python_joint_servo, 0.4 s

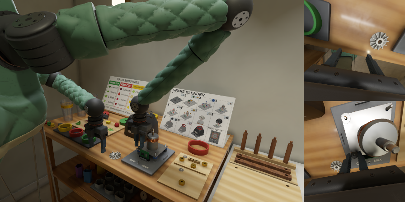R joints -55 119 6 138 57 -45 95, 418 -400 68, 0 0 -100, -29 -96 0, 21. L joints 69 4 -108 120 -119 84 104, 356 -203 48, 0 -1 -100, -29 -96 1, 74. Torso joints 861. Base. Camera -314 -654 524, 93 25 -28, 27 -96 3
right.servo_j([-0.960, 2.072, 0.113, 2.400, 0.999, -0.780, 1.660])
right.gripper.move(0.021)
left.servo_j([1.208, 0.070, -1.893, 2.092, -2.069, 1.463, 1.818])
left.gripper.move(0.074)
torso.move(0.861)
base.move(0.000, 0.000, 0.000)

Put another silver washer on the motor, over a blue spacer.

right.servo_j([-0.997, 2.073, 0.133, 2.387, 0.979, -0.776, 1.673])
right.gripper.move(0.017)
